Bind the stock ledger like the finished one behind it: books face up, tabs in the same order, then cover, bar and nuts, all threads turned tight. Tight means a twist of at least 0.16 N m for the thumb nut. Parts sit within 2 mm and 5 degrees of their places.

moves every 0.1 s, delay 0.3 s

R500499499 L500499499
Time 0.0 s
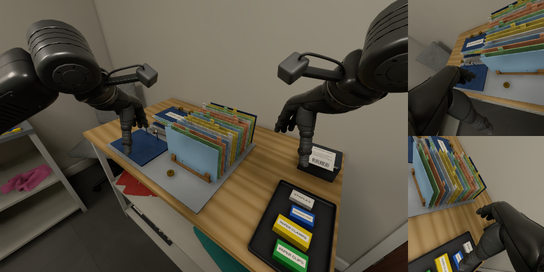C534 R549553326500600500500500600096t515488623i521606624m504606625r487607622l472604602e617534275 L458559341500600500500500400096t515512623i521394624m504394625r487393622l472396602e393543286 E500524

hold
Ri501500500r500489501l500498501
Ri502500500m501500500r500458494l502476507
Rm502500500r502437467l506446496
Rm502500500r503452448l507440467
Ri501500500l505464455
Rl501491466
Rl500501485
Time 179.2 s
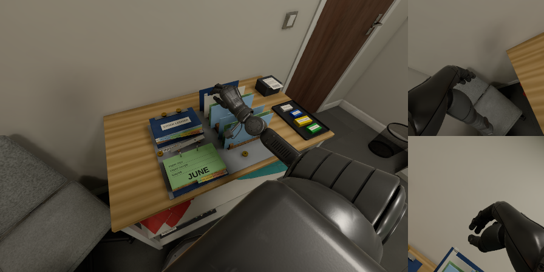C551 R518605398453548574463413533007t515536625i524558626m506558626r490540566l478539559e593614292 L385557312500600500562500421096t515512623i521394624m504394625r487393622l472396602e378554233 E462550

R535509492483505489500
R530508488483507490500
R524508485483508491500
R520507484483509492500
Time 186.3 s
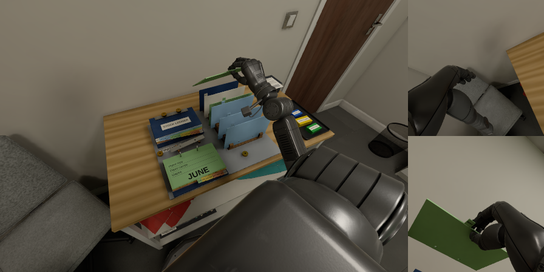C551 R524580396454531583485405527000t515542624i524555626m505554626r490542556l478541551e578625287 L385557312500600500562500421096t515512623i521394624m504394625r487393622l472396602e378554233 E462550

R460522461511502506500
R463525459509502505500
R468527457508502504500
R472530455507501503500
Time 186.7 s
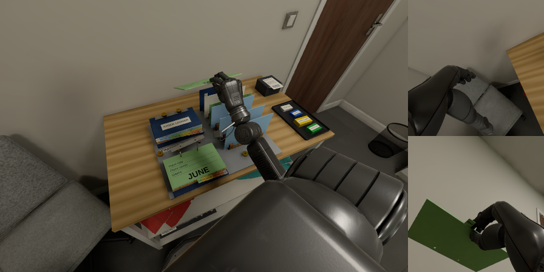C550 R509586385456512589494401510000t515542624i524555626m505554626r490543556l478541551e573629280 L385557312500600500562500421096t515512623i521394624m504394625r487393622l472396602e378554233 E462550

R478532455505501502500
R483535455504500502500
R487537455503500502500e509495482
R492539455503500501500e514493488
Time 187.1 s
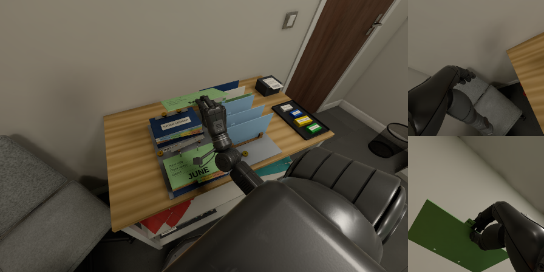C550 R497597368458500591500400500000t515542624i523555626m505554626r490543556l478541551e570630269 L385557312500600500562500421096t515512623i521394624m504394625r487393622l472396602e378554233 E462550

R498540457e512493488
R503542458502500500500e508494484
R506542460502500501500e507495488
R509540463e509495496
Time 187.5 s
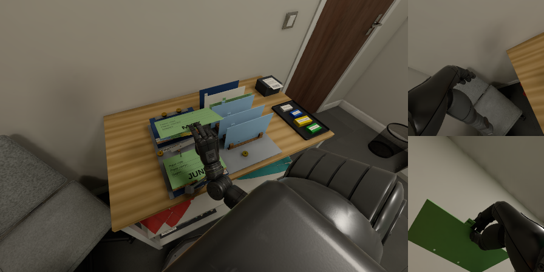C550 R492611350459495591502400496000t515542624i523555626m505555626r490543556l478541551e572629261 L385557312500600500562500421096t515512623i521394624m504394625r487393622l472396602e378554233 E462550

R511535470501500500500e509496499
R511527479e505497498
R508517487e502499498
R504508494500500500500
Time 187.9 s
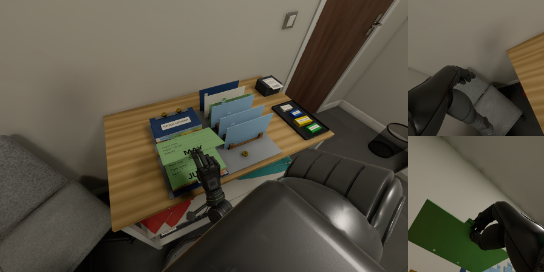C550 R495629333459493591503400494000t515542624i523555626m505555626r490543556l478541551e576626256 L385557312500600500562500421096t515512623i521394624m504394625r487393622l472396602e378554233 E462550

hold
hold
hold
hold
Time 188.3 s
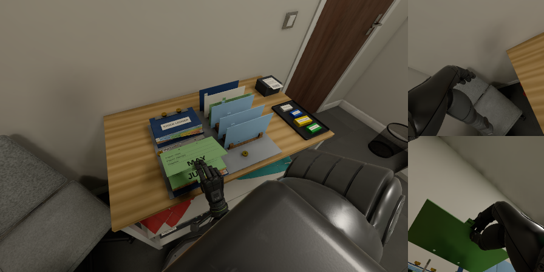C550 R497633329460493591503400493000t515542624i523555626m505555626r490543556l478541551e577626256 L385557312500600500562500421096t515512623i521394624m504394625r487393622l472396602e378554233 E462550

hold
R501500502
R502500502
hold
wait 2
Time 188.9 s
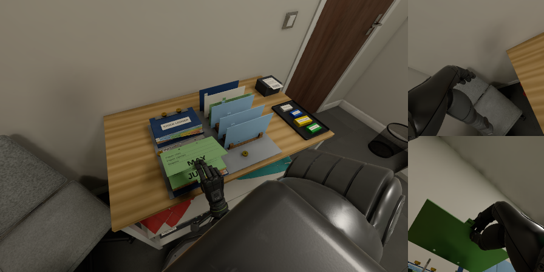C550 R497633330460493591503400494000t515542624i523555626m505555626r490543556l478541551e577626256 L385557312500600500562500421096t515512623i521394624m504394625r487393622l472396602e378554233 E462550

R500503500503500501500
R500508500505500502500
R500512499507500503500
R500513499508500503500t501517493i498489495
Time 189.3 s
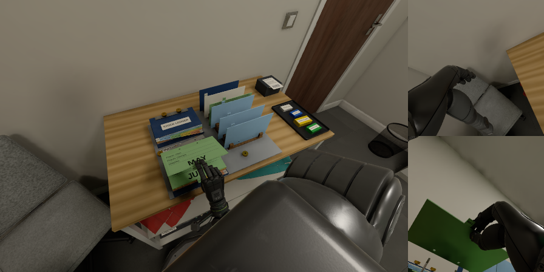C550 R497634330460492591503400492000t515542624i523555626m505555626r490543556l478541551e577626256 L385557312500600500562500421096t515512623i521394624m504394625r487393622l472396602e378554233 E462550

R500513499508500503500
R500513500508500503500
R500512499507500502500
R500511499506500502500
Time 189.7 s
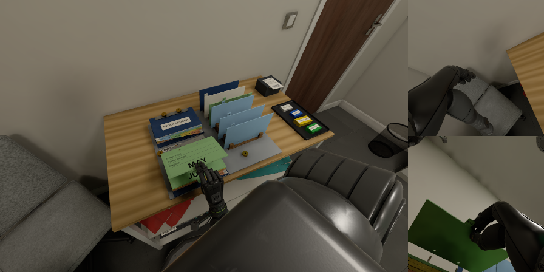C550 R498638329460482590506402484000t514542623i523554626m505555626r490543556l478541551e573628259 L385557312500600500562500421096t515512623i521394624m504394625r487393622l472396602e378554233 E462550

R500509499504500502500
R501508500
R501507500
R500507500
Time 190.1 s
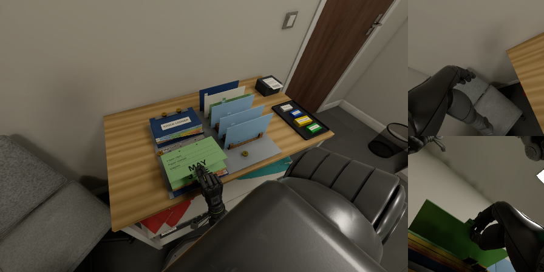C550 R498643328461472588510404474000t514542623i524554625m505555626r490543556l478541551e566631264 L385557312500600500562500421096t515512623i521394624m504394625r487393622l472396602e378554233 E462550

R500505500
R499504499
R501504500
R502504501
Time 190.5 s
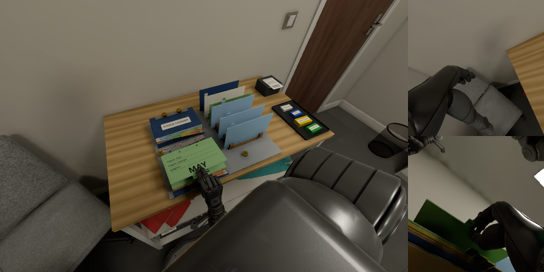C550 R498646328461472588510404474000t514542623i524554625m505555626r490543556l478541551e564632265 L385557312500600500562500421096t515512623i521394624m504394625r487393622l472396602e378554233 E462550

R502504501
R500504500
R499505500498500499500
R499506501496500498500
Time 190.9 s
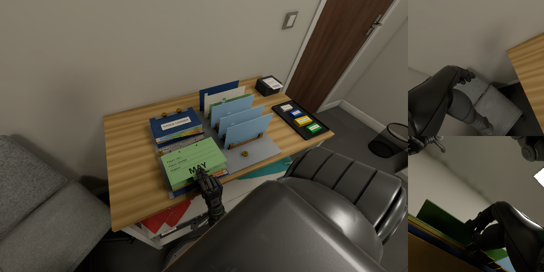C550 R498647328461472588510404474000t514542623i524554625m505555626r490543556l478541551e563632266 L385557312500600500562500421096t515512623i521394624m504394625r487393622l472396602e378554233 E462550

R500506501494500497500
R500504501493501496500
R501502501491501495500
R501501501489500495500e520493493
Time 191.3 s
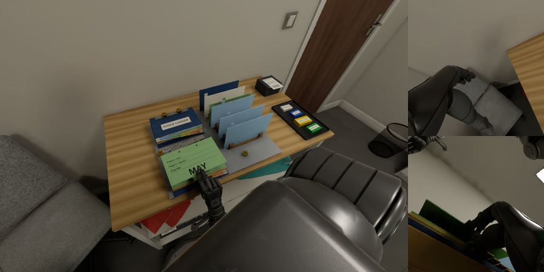C550 R498649329460476589509403478000t514542623i524554625m505555626r490543556l478541551e563632265 L385557312500600500562500421096t515512623i521394624m504394625r487393622l472396602e378554234 E462550

R501500500487500494500e525491496
R501499500486500494500
R501498500487500494500
R500498500489500495500
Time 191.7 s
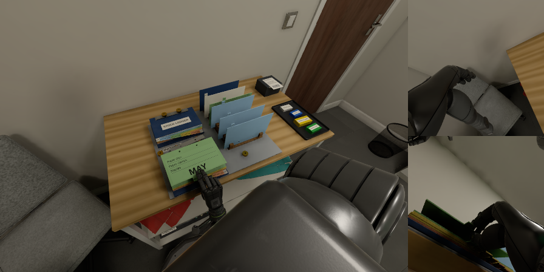C550 R498650329460490591503401490000t514542624i523554625m505554626r490543556l478541551e567630262 L385557312500600500562500421096t515512623i521394624m504394625r487393622l472396602e378554234 E462550

hold
Ri498492497
hold
Rt502520491m500492495
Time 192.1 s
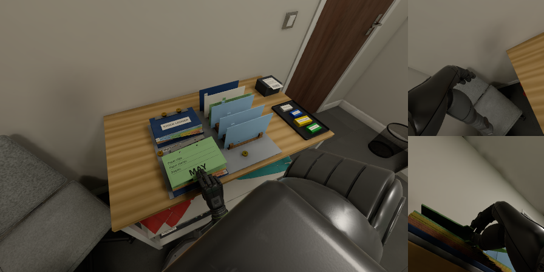C550 R498651329460508591495400507000t514540624i523553625m505554626r490543556l478541551e575627258 L385557312500600500562500421096t515512623i521394624m504394625r487393622l472396602e378554234 E462550

hold
Rt501510497i499495499m500495498
R500498500t500499500i500499500m500499500
R500497500t500498500i500500499m499500500
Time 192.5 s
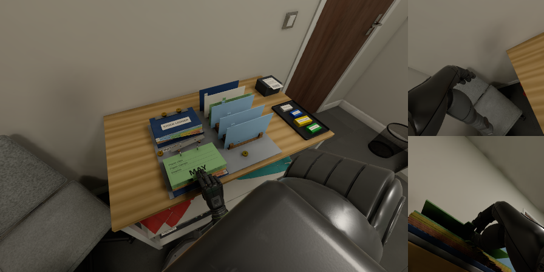C550 R498651329460508591495400507000t514541624i523554625m505554625r490543556l478541551e576626257 L385557312500600500562500421096t515512623i521394624m504394625r487393622l472396602e378554233 E462550

Rt500499500i500502500m500501500
R501499499t500499500i500503500m500502500
R502499498t500498500i500503500m500503500
R503499495i500501500
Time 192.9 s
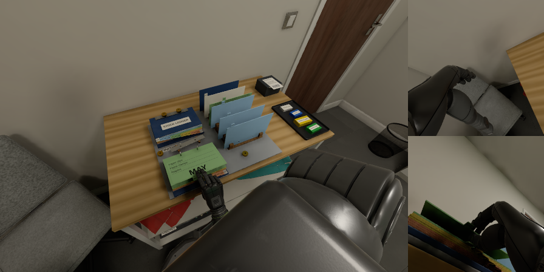C550 R498650329460508591495400507002t514538624i523555625m505555626r490543556l478541551e576626257 L385557312500600500562500421096t515512623i521394624m504394625r487393622l472396602e378554233 E462550

R504499492
R505499488
R506499486
R506499485
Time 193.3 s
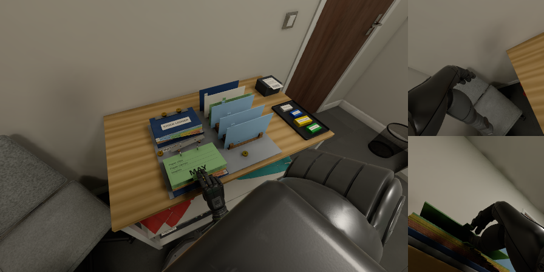C550 R498650327460508591495400507006t514536624i523557626m505557626r490543556l478541551e577626257 L385557312500600500562500421096t515512623i521394624m504394625r487393622l472396602e378554233 E462550

R506498486r500499502l501499502
R506494487t501500500i500501500m501501500r500498506l501498505
R505486489r500499504l500499504
R502480498499499500500r501497504
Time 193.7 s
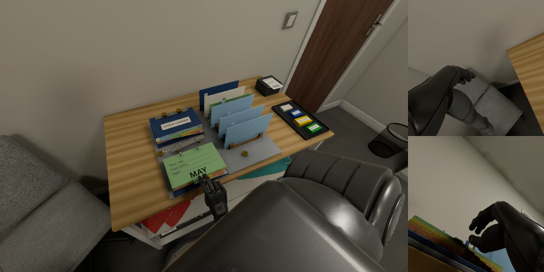C550 R501650321460508591495400507006t514536624i523557626m505558626r490543556l478541551e579624253 L385557312500600500562500421096t515512623i521394624m504394625r487393622l472396602e378554234 E462550

R497476513r500498504l500500502
R493473528499499500500e508498512
R491468538499499499500t500499500r500500502e506501517
R491466544498498499500r500500502l501500502e506502519
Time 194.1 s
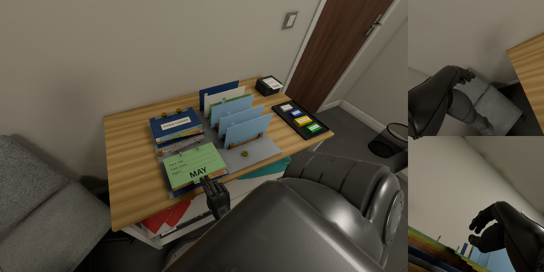C550 R502644319460509591495400508007t515536624i523558626m506558626r490540562l478540555e582621250 L385557312500600500562500421096t515512623i521394624m504394625r487393622l472396602e378554234 E462550

R492466546498498499500r500501502e503503519
R493466547498498499500e501504521
R494466548498498499500l500500501e499504523
R496468550497498498500l500499501e498505525
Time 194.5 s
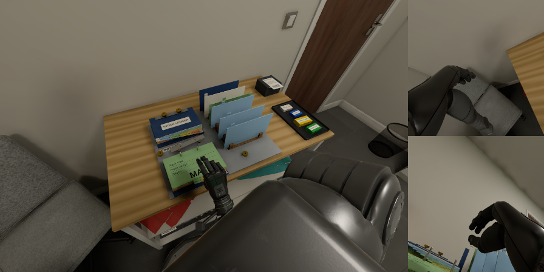C550 R498630336458512590494401510008t515535624i523558626m506559626r490540565l479540558e585621258 L385557312500600500562500421096t515512623i521394624m504394625r487393622l472396602e378554233 E462550

R499470551496498498500
R501472553496498498500
R504474553496497498500
R506475554496497498500
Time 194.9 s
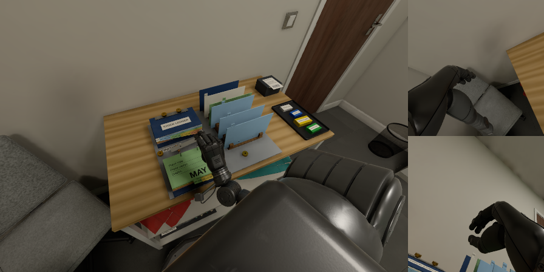C550 R496618356455516588491401514008t515535624i523558626m506559626r490540566l479539560e584623267 L385557312500600500562500421096t515512623i521394624m504394625r487393622l472396602e378554233 E462550

R509477555495497497500
R511481555494497496500
R514483556493497496500e496496535
R518486555492497496500e497493536
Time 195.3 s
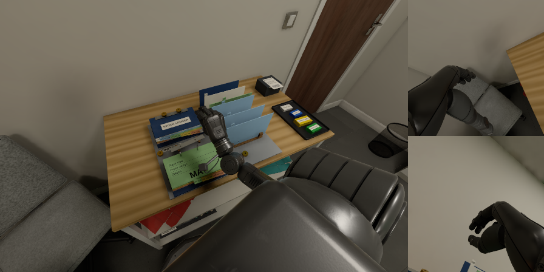C550 R498610374452521585488402518008t515535624i523558626m506559626r490540566l479539560e583624276 L385556312500600500562500421096t515512623i521394624m504394625r487393622l472396602e378554233 E462550

R521489556491497495500e498491536
R525493555490497493500e496491533
R528497553488497492500e492493532
R530501548486498491500e491492530
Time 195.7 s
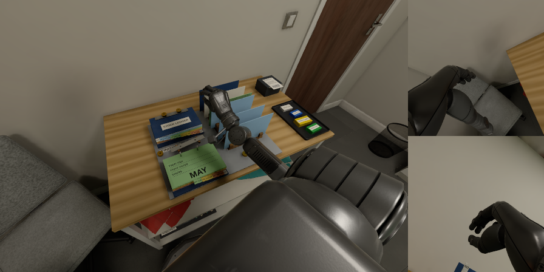C550 R503604395450532580481405526008t515535624i523558626m506559626r490540566l479539560e582623290 L385557312500600500562500421096t515512623i521394624m504394625r487393622l472396602e378554233 E462550

R532504542485499490500e496488529
R532507535484500488500e502483528
R529509525483501488500
R526509516483502489500
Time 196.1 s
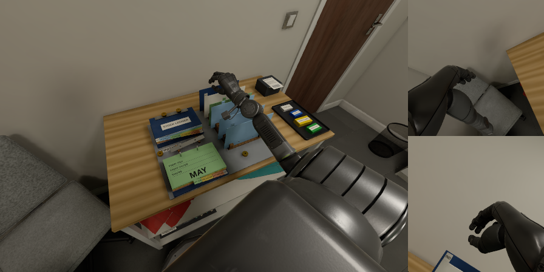C551 R515604417452553570468415543008t515535624i523558626m506559626r490540566l479539560e580617306 L385557312500600500562500421096t515512623i521394624m504394625r487393622l472396602e378554233 E462550

R523509509483504489500
R519508503484504489500
R516508499484505489500
R513508495483506490500
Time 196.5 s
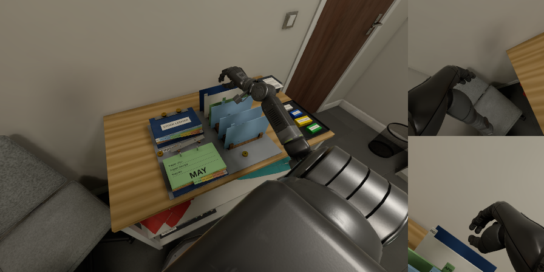C551 R525609424461572558459431559008t515535624i523558626m506559626r490540566l479539560e582612313 L385557312500600500562500421096t515512623i521394624m504394625r487393622l472396602e378554233 E462550

R511507492483507491500
R509506490485508492500
R508505489486508492500
R505504489488506494500
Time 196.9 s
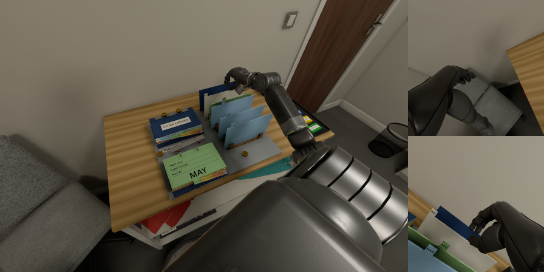C551 R532614423476588541455452576008t515535624i523558626m506559626r490540566l479539560e584607317 L385557312500600500562500421096t515512623i521394624m504394625r487393622l472396602e378554233 E462550

R504502490490505495500
R502500493493503497500
R501499496
hold
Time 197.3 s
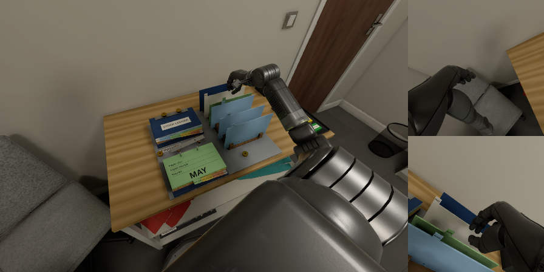C551 R536617419489596525460473588008t515535624i523558626m506559626r490540566l479539560e585603321 L385557312500600500562500421096t515512623i521394624m504394625r487393622l472396602e378554233 E462550

R500499498
hold
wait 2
R499498498
R499498496
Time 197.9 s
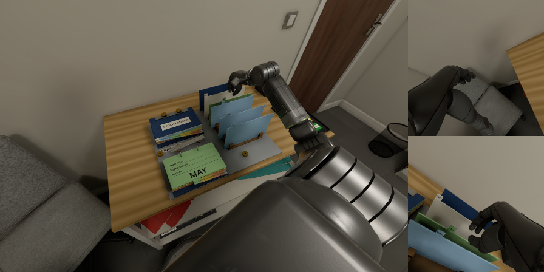C551 R536617418490597522461476589008t515535624i523558626m506559626r490540566l479539560e585603321 L385557312500600500562500421096t515512623i521394624m504394625r487393622l472396602e378554233 E462550

hold
hold
hold
R500507499
R500516499
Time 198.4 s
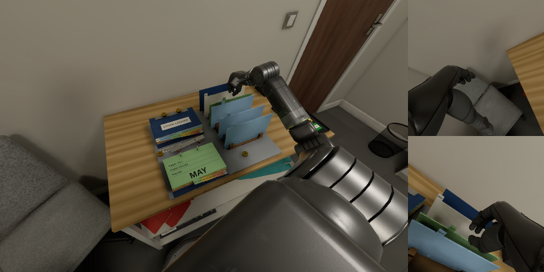C551 R536617417490597522461476589008t515535624i523558626m506559626r490540566l479539560e585603321 L385557312500600500562500421096t515512623i521394624m504394625r487393622l472396602e378554233 E462550

R500520498
R500515498
R500512498
R500509499
R500508499
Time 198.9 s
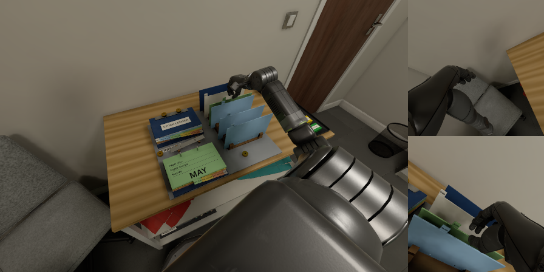C551 R536623417490597522461476589008t515535624i523558626m506559626r490540566l479539560e585605319 L385557312500600500562500421096t515512623i521394624m504394625r487393622l472396602e378554233 E462550

R500508498
R500506498
Rt500495502
Rt500493502
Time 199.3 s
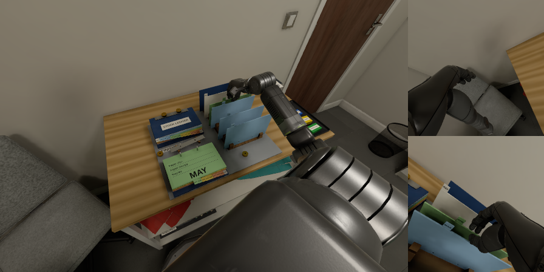C551 R536626417490597522461476589005t515539623i523558626m506559626r490540566l479539560e584606318 L385557312500600500562500421096t515512623i521394624m504394625r487393622l472396602e378554233 E462550

Rt500492502
Rt500491502
Rt500501502i501495500m500494500
Rt500502501
Rt500504500i500494499m500494499
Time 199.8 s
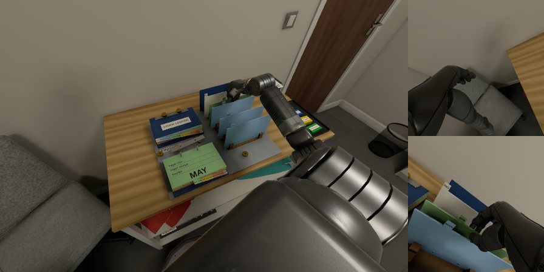C551 R536627417490597522461476589004t515540623i523558626m506559626r490540566l479539560e584606318 L385557312500600500562500421096t515512623i521394624m504394625r487393622l472396602e378554233 E462550

Rt501505498i499497499m500497498
Rt501513495i498494497m500494496r500500498l500501498
Rt502519492i497490496m499491495r500500497l501500497
Rt502520492m499490495r500500497l501501497
R499500500i498489496r500500497l501501497
